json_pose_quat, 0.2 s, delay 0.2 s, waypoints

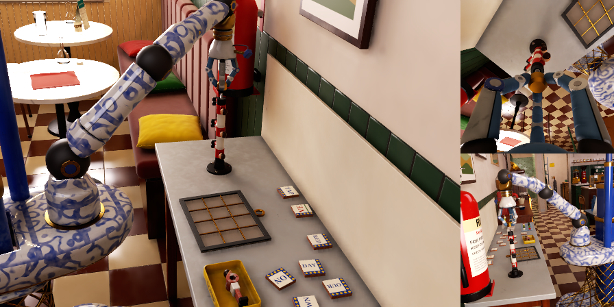R 587 132 315, 2 0 -100, -100 -3 -2, 24, tips 0 -20 145, 18 11 145, -17 10 145. Base. Camera -140 -1165 841, 45 76 -46, 87 -49 4
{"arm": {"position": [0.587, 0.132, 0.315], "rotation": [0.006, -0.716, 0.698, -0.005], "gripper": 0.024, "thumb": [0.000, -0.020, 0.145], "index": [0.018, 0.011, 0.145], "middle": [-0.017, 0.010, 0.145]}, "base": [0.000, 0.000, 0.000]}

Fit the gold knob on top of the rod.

{"arm": {"position": [0.587, 0.132, 0.300], "gripper": 0.009, "thumb": [0.000, -0.001, 0.136], "index": [-0.006, -0.004, 0.131], "middle": [0.006, -0.004, 0.130]}, "base": [0.000, -0.001, 0.000]}
